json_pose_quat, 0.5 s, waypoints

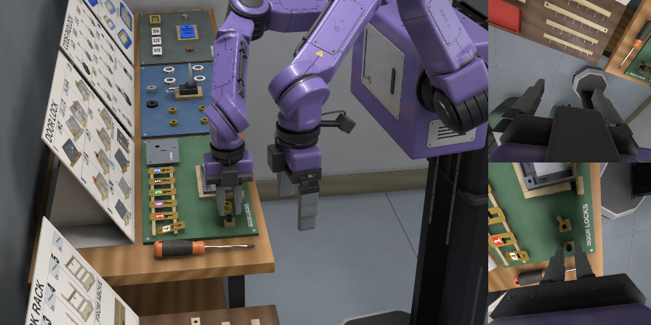R 484 72 47, 0 0 -100, -99 16 0, 22. L 446 381 243, 0 0 -100, 0 -100 0, 94. Base. Camera 818 1435 993, -22 -83 -51, -96 27 -1
{"right": {"position": [0.484, 0.072, 0.047], "rotation": [0.002, 0.648, -0.761, 0.000], "gripper": 0.022}, "left": {"position": [0.446, 0.381, 0.243], "rotation": [0.000, -1.000, 0.000, 0.000], "gripper": 0.094}, "base": [0.000, 0.000, 0.000]}

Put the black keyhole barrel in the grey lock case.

{"right": {"position": [0.485, 0.072, 0.030], "rotation": [0.003, 0.652, -0.759, 0.004]}}
